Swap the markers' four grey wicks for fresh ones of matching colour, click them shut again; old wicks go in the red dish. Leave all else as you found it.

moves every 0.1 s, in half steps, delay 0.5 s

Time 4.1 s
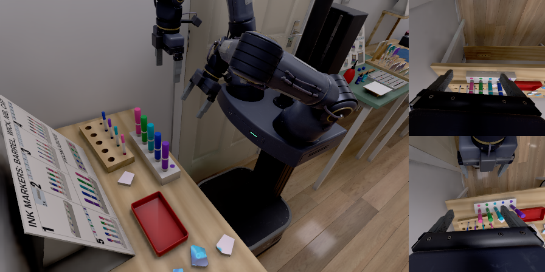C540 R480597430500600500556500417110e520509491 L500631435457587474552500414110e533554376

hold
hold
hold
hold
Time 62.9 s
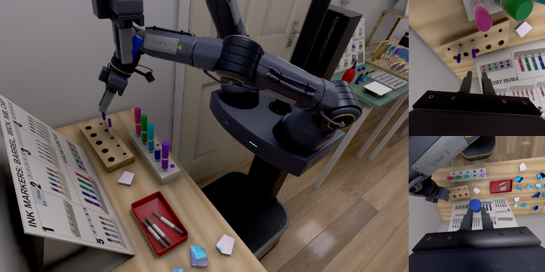C540 R464563378500600499558500418019e506521443 L432621415457587477531490405022e526559387

hold
hold
hold
hold
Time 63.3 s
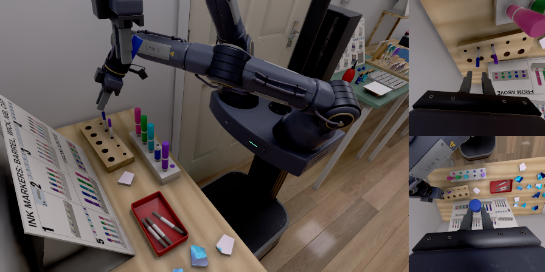C540 R464563378500600499558500418019e506521443 L428627422459590484536500407022e522568397

L506514501
L509528500
L507534499
L504528500500500500478
L504516502
hold
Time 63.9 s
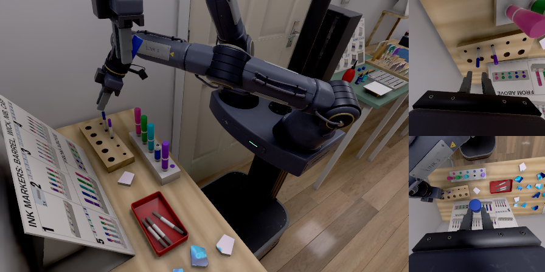C540 R464563378500600499558500418019e506521443 L428627422459590484536500407022e522568397

hold
L503498499
hold
hold
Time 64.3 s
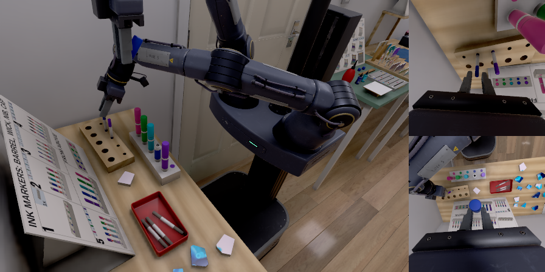C540 R464563378500600499558500418019e506521443 L429634422459590484536500407022e521570396

hold
hold
hold
L504492500
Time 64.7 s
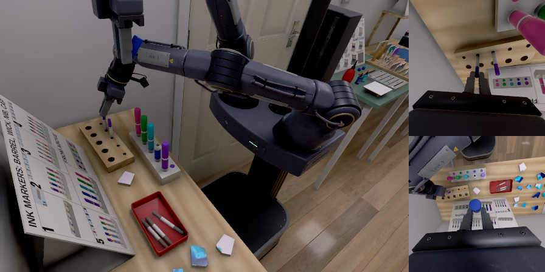C540 R464563378500600499558500418019e506521443 L429634422459590484536500407009e521570396

L504462500
L511428494503500497500
L538416480509500491500e516456459
L564424461511500485500e526450426
L577432445508500488500
L582442438
L587452438500500500500
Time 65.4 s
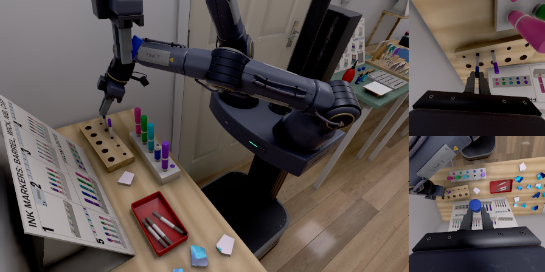C540 R463563378500600499558500418019e506521443 L429631422459590484536500407008e522568396

L588458434496500505500e570442411
L590466435495500506500e578446419
L591474438494500508500e584448430
L597484440492500507500e590452440
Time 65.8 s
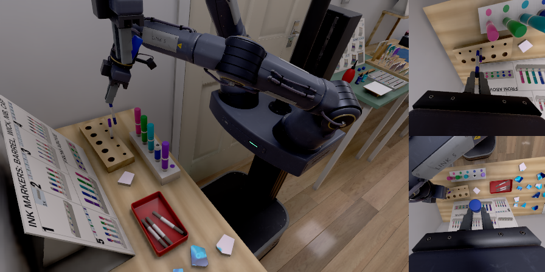C540 R464563378500600499558499418019e506521443 L440615415466593490536503407008e528556382

L595500448493502506500e586462451
L568518469e555480465
L543530486501500498500
L521522498
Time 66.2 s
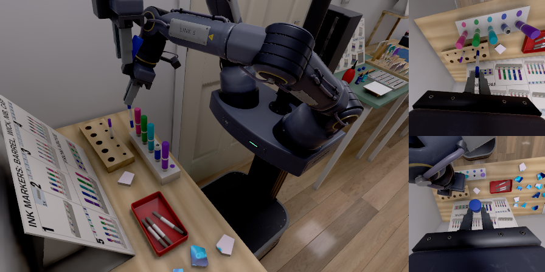C540 R464563378500600499558500418019e506521443 L458606401463592488536502407008e543543363

hold
hold
hold
hold
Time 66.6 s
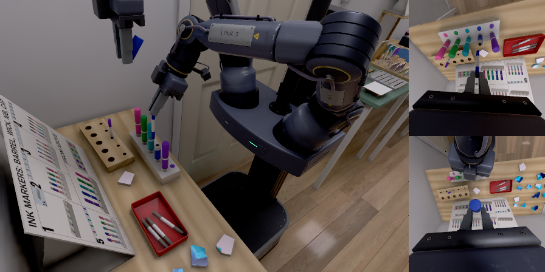C540 R464562378500600499558500418019e506521443 L477605391458589484535500406008e561534353

L502500501
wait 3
L499506502
L498512504
L498514504
L501514503
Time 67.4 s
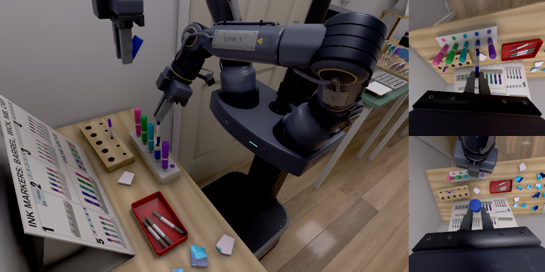C540 R464563378500600499558500418019e506521443 L479608390459590485535500406008e561534352

L502508501
hold
hold
L502532501
L502568501
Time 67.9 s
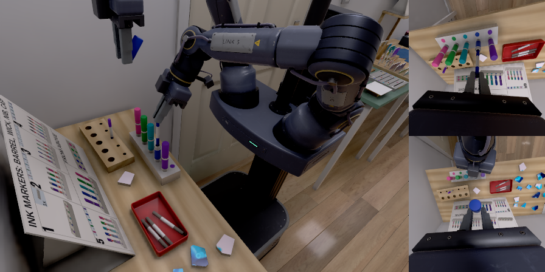C540 R464563378500600499558500418019e506521443 L478610390459590485535500406008e560535352

L500580500e470536493
L501572503e472536494
L501556503e477528497
R505504504501500498500 L502536501499500502514
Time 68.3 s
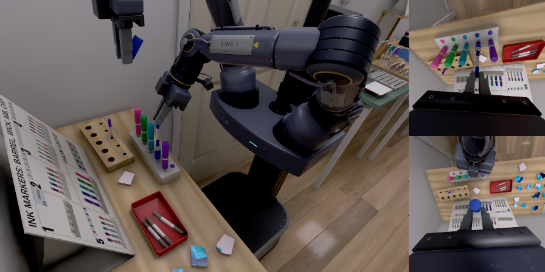C540 R464563378500600499558500418019e506521443 L478612390459590485535500406008e560535352

R513538510507500490500 L502518501499500502513
R522578519515500481500 L502504501500500500500
R531600525518500475500
R532606525519500471500 L504494502
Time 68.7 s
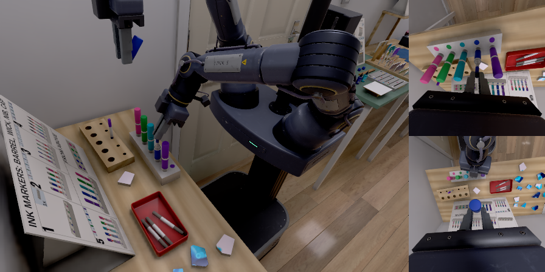C540 R464563378500600499558500418019e506521443 L478627390459590485535500406008e554542351

R534608526520500470500 L515476507497498507500
R534610526520500470500 L529462509491494516500
R533606528519500471500 L541472507484488526500
R531600525518500475500 L547496503479482537500e493478530
